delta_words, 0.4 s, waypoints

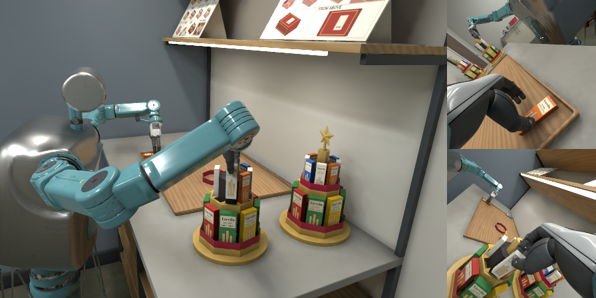R 29 299 754, 3 94 33, 9 -33 94, 10, tips 15 34 124, 21 59 125, 4 59 125. L -320 529 1509, 2 100 -6, -33 6 94, 43, tips 15 -18 124, 21 -76 125, 4 -76 125. Base. Camera 568, 1 32 95, 100 -3 0

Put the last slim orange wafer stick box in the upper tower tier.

R right 0 close 10t501510497i499495498m500498499 L left 1 up 11 away 13 tipaway 3 tipleft 1 close 1t500500500i500500500m500500500 B500500500
